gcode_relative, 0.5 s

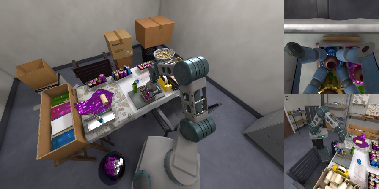R 514 263 88, 0 0 -100, -6 100 0, 31, tips 0 -25 155, 25 0 156, 0 25 156, -25 0 156. Base. Head 19 54. Camera 9 186 766, 56 19 -81, 32 -95 0

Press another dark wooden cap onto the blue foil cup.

G91 G1 X2.0 Y-2.1 Z2.1 A0.0 B0.0 C0.0 S4.4
M100 (thumb) 0.0 4.6 -1.6
M100 (index) -5.7 0.0 -3.4
M100 (middle) 0.0 -5.8 -3.2
M100 (ring) 5.8 0.0 -3.3
